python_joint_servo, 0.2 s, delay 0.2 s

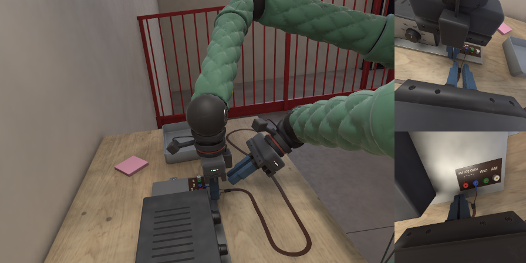R joints -63 146 55 105 -73 66 68, 765 -132 22, 0 0 -100, -12 -99 0, 2. L joints 108 12 -114 119 -140 79 114, 711 -150 45, 81 -10 -58, -12 -99 0, 12. Torso joints 537. Camera 874 383 456, -14 -88 -44, -97 21 -11
right.servo_j([-1.108, 2.555, 0.958, 1.831, -1.274, 1.158, 1.191])
right.gripper.move(0.002)
left.servo_j([1.880, 0.211, -1.996, 2.073, -2.451, 1.377, 1.990])
left.gripper.move(0.012)
torso.move(0.537)

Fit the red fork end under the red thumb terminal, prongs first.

right.servo_j([-1.104, 2.547, 0.959, 1.840, -1.277, 1.149, 1.192])
right.gripper.move(0.000)
